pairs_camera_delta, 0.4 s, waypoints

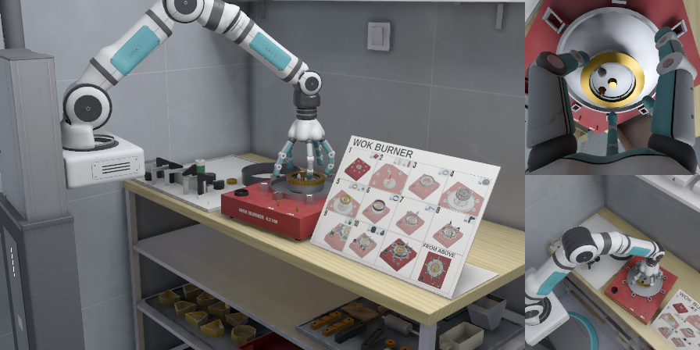R 126 -18 1843, 1 96 27, 66 20 -73, 109, tips 0 -64 147, 89 -29 145, 37 50 147, -36 50 147, -89 -29 145. Base. Camera 626, -1 -96 -28

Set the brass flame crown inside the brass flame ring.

position x=+0 y=-6 z=-2 rotation rx=+0.4 ry=+0.0 rz=+0.1 grip=+11 thumb thumb_x=+0 thumb_y=-5 thumb_z=+0 index index_x=+20 index_y=-7 index_z=-13 middle middle_x=+3 middle_y=+4 middle_z=+0 ring ring_x=-4 ring_y=+5 ring_z=+0 little little_x=-21 little_y=-7 little_z=-14 | base forward=+0 left=+0 turn_left=+0.0
